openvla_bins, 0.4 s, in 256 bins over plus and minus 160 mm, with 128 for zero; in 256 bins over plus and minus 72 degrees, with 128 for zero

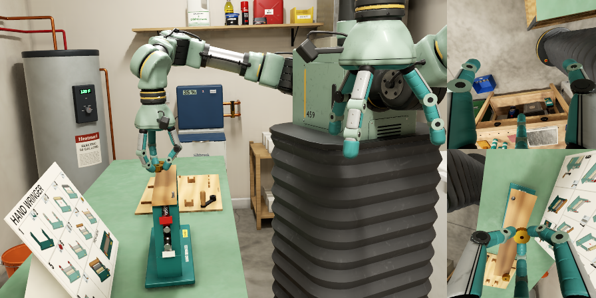R -159 38 997, 3 97 22, -99 0 13, 22, tips 0 -19 146, 17 10 146, -16 10 146. L 202 -18 557, 3 97 23, -39 -20 90, 142, tips 0 82 147, 71 -41 147, -71 -41 147. Base. Camera 539, -3 -97 -22

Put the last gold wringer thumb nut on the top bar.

145 142 112 128 113 125 13 128 128 128 128 128 128 128 128 128 128 128 128 128 128 128 255 128 128 128 128 128 128 128 128 128 128 128 128
